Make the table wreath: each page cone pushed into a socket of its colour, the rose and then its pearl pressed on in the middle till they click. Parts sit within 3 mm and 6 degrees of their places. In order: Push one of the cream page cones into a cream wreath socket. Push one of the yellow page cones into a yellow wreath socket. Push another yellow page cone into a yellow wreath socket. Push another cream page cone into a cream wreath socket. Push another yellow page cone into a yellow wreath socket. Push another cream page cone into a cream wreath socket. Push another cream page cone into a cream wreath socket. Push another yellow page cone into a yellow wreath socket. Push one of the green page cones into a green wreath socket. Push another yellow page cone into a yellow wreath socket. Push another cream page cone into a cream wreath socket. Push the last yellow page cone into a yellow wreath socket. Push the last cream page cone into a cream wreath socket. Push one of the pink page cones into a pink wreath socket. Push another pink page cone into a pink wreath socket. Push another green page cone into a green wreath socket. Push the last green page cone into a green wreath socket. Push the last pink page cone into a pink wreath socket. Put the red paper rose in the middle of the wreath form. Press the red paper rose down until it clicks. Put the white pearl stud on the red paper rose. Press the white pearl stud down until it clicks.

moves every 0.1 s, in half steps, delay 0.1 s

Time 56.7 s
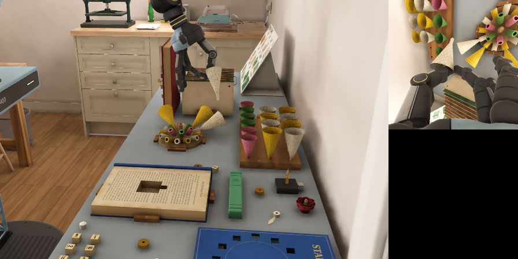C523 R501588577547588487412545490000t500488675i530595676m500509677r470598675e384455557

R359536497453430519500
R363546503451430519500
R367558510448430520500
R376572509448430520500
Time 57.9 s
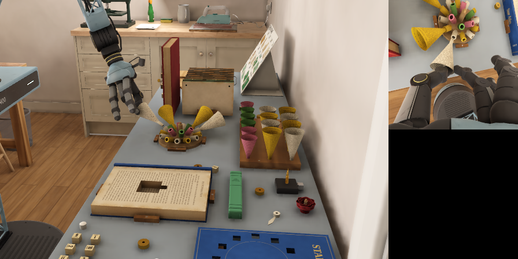C523 R450619577542584466469478407000t500488675i530594676m500509677r470598675e384457570

hold
hold
hold
R500502500500502500500
R502506501497504497500
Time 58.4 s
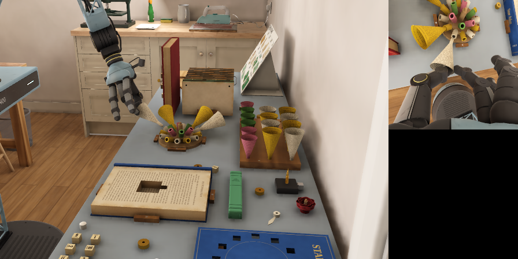C523 R450620577542584466469478408000t500488675i530594676m500509677r470598675e384457570

R504508499495504496500
R507506498
R508504494
R509504492
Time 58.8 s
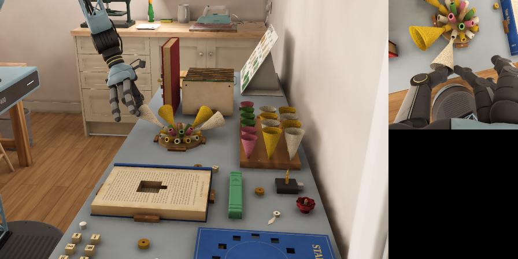C523 R452621576543582463467476409000t500488675i530594676m500509677r470598675e387458572

R511504493
R511504493
R509504492
R509504492
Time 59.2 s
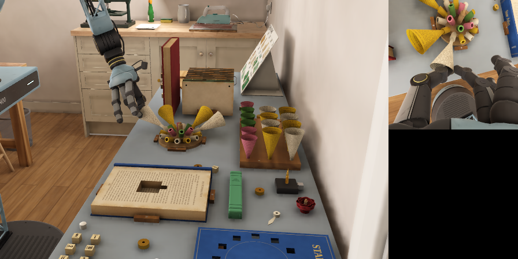C523 R454622575543582463467476409000t500488675i530594676m500509677r470598675e388459571

R508504494
R508504494
R509504492
R509504492
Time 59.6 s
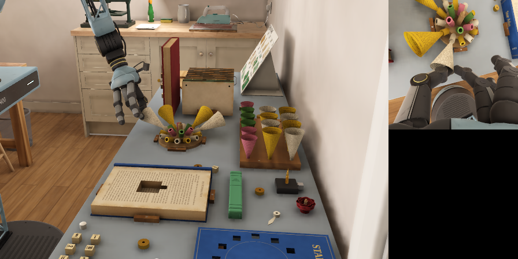C523 R455623573543582463467476409000t500488675i530594676m500509677r470598675e390460571

R508502494
R506502495
hold
hold
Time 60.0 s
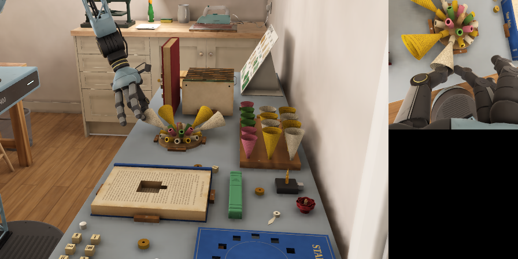C523 R456623572543582463467476409000t500488675i530594676m500509677r470598675e391460570

hold
Rt500506498m500491497
R502500499t500503499m500496498
Rt500499500m500501500
hold
Rt500499500
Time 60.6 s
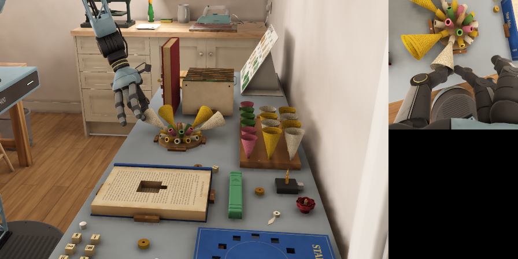C523 R457623572543582463467476409000t500487675i530594676m500510678r470598675e390460570

Rt500499500m500501500
Rt500497500i500504498m500503500r500503498
R498500501t500493500i500509496m500507500r500508496
R490496505t500494500i500519490r500516491
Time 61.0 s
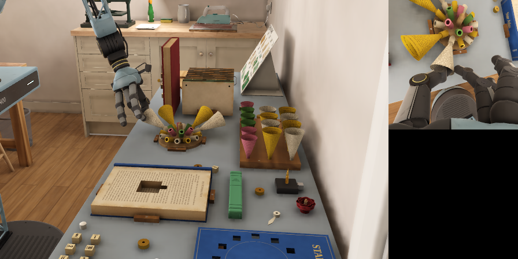C523 R457623572543582463467476409005t500484675i530597674m500513678r470601674e391460570

R480490511501502498500i500517490r500516490
R471472521506508495500i500515490r500516488
R475452528515520492500i500512491r500512490
R516432522532542484500
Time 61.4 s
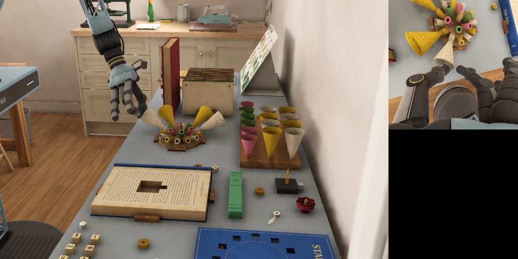C523 R452616577543583465458484411014t500480675i530619662m500517678r470621660e384456571

R565422505546562478500i500506495r500505496
R607430490551572476500i500505497
R624442483551574476500
R630456483551572478500
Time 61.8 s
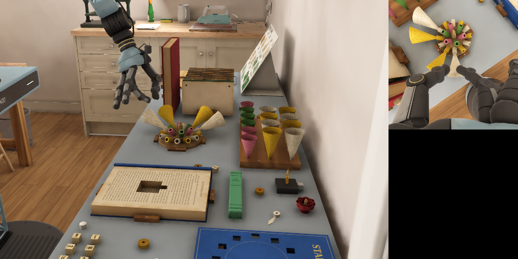C523 R469604576542587472424517437014t500480675i530624657m500517678r470625657e378453564

R633462481548572479500
R632470479546572480500
R635476480546572480500
R635482480546572480500
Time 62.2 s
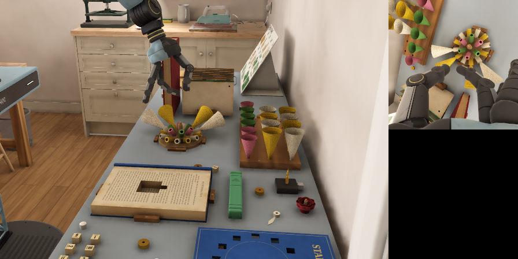C523 R496598572542589480409541492014t500480675i530624657m500517678r470624657e388458558

R635484480544572480500
R635488482543572482500
R634492484543570482500
R635498482541570481500
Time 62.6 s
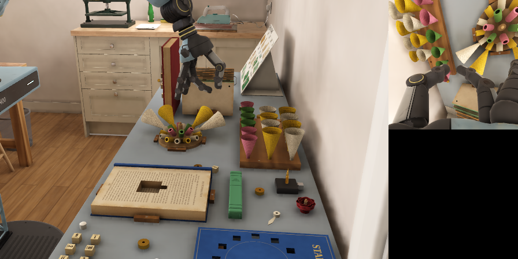C523 R523595569544589486425544549014t500480675i530624657m500517678r470624657e402467555

R634502484539570480500
R635508488537568482500
R634516486533566481500
R630526485528562477500
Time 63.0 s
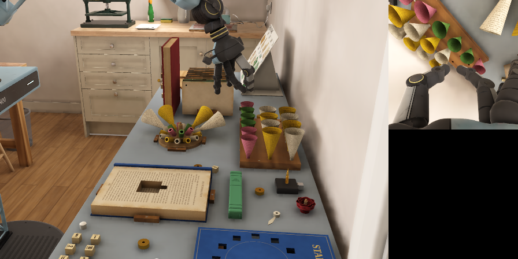C523 R554596565548587487469531590014t500480675i530624657m500517678r470624657e417482557

R625534487524556476500
R607538492515546477500
R585538494510536480500
R556528500505524485500
